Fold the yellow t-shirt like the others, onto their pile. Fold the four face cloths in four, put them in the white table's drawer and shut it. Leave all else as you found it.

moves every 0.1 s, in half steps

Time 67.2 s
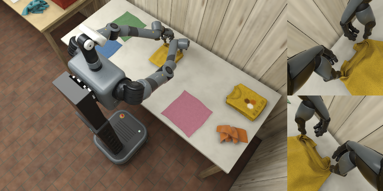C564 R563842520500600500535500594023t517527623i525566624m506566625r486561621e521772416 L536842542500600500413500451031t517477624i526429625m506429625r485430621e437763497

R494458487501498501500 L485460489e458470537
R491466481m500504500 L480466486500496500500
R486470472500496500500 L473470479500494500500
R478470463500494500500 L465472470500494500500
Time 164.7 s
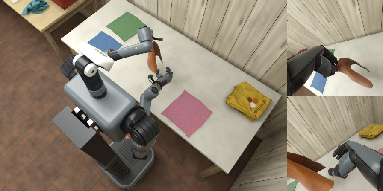C564 R519796440486542590599500515041t517518623i526575625m506576625r485576621e486777307 L500767473500600500491500400000t516456621i525441625m506438626r487448621e417759436

hold
hold
hold
hold
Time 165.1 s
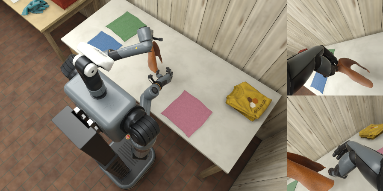C564 R519796440486542590599500515041t517518623i526575625m506576625r485576621e486777307 L500767473500600500491500400000t516456621i525441625m506438626r487448621e417759436

hold
hold
hold
hold
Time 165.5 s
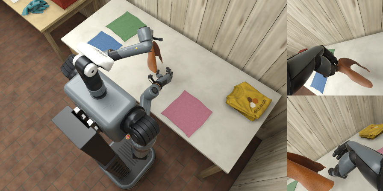C564 R519796440486542590599500515041t517518623i526575625m506576625r485576621e486777307 L500767473500600500491500400000t516456621i525441625m506438626r487448621e417759436

hold
hold
hold
hold
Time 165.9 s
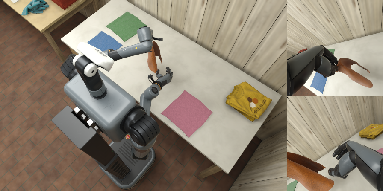C564 R519796440486542590599500515041t517518623i526575625m506576625r485576621e486777307 L500767473500600500491500400000t516456621i525441625m506438626r487448621e417759436

hold
hold
hold
hold
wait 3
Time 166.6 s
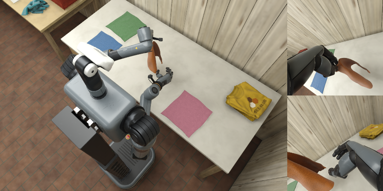C564 R519796440486542590599500515041t517518623i526575625m506576625r485576621e486777307 L500767473500600500491500400000t516456621i525441625m506438626r487448621e417759436

hold
hold
hold
hold
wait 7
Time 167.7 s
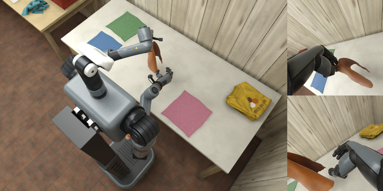C564 R519796440486542590599500515041t517518623i526575625m506576625r485576621e486777307 L500767473500600500491500400000t516456621i525441625m506438626r487448621e417759436

hold
hold
hold
hold
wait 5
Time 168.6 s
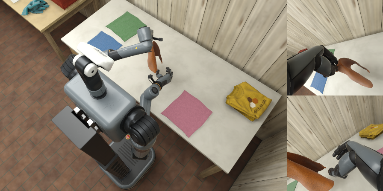C564 R519796440486542590599500515041t517518623i526575625m506576625r485576621e486777307 L500767473500600500491500400000t516456621i525441625m506438626r487448621e417759436

hold
hold
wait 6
R502502509r500499500e512502508
R504504520t500501500i500499500e524504519
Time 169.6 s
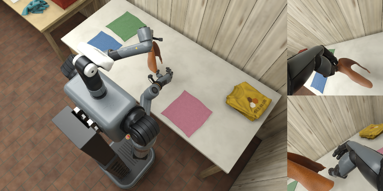C564 R519796441486542590599500515041t517518623i526575625m506576625r485576621e487777307 L500767473500600500491500400000t516456621i525441625m506438626r487448621e417759436

R506506529m500499500e535504525
R508508533t500502500i500498500m500498500r500498500e541502528
R507510536t500504500i500497500m500499500e532500533
R506512540t500502500i500498500m500498500r500498500
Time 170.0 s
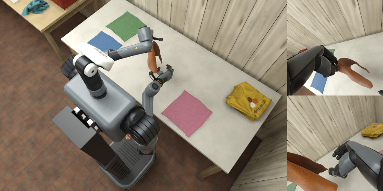C564 R521798448486542590599500516038t517520623i526573625m506574624r485574621e494778313 L500767474500600500491500400000t516456621i525441625m506438626r487448621e417759436

R501512541t500503500i500498500
R501514541t501508499i500495499m500497499r500499500
R500516543t500501500i500499500m500499500
R498516544t500498500i500501500e524494543
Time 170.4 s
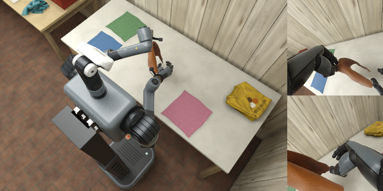C564 R521801457486542590599500515029t517525623i526569624m506572624r485573621e496777323 L500767473500600500491500400000t516456621i525441625m506438626r487448621e417759436

R497516540e535492541
R497516537e528490539
R495516534e524490537
R492514531e526488536
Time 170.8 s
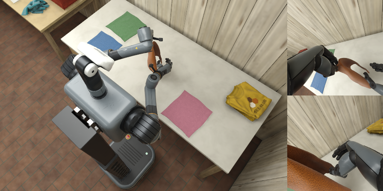C564 R520804465486542590599500515035t517521623i526572625m506572624r485573621e502775332 L500767474500600500491500400000t516456621i525441625m506438626r487448621e417759436

R494512527e518490530
R494510521
R496506511
hold
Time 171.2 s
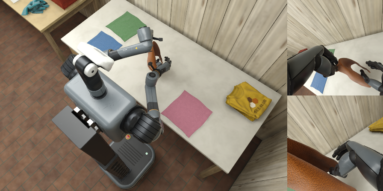C564 R519807470486542590599500516035t517521623i526572625m506572624r485573621e504774337 L500767474500600500491500400000t516456621i525441625m506438626r487448621e417759436

hold
hold
hold
hold
